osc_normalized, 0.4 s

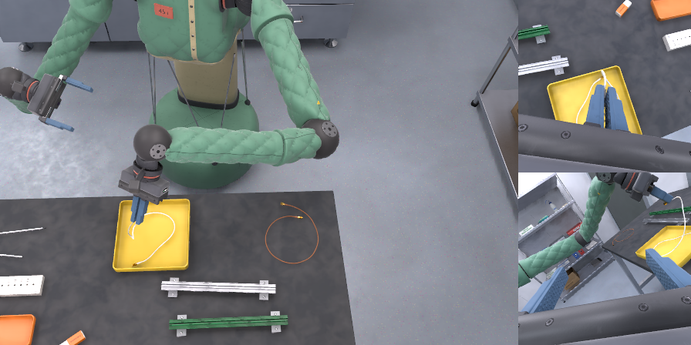R 616 -159 228, 20 98 -7, 92 -21 -33, 110. L 889 76 178, 54 -17 -82, -30 -96 0, 4. Camera 1416 432 1305, -53 -6 -84, -15 99 3

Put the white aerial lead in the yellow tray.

[0.000, 0.006, 0.001, 0.000, 0.000, 0.001, -1.00, -0.057, 0.226, -0.513, 0.003, 0.003, 0.287, 1.00]
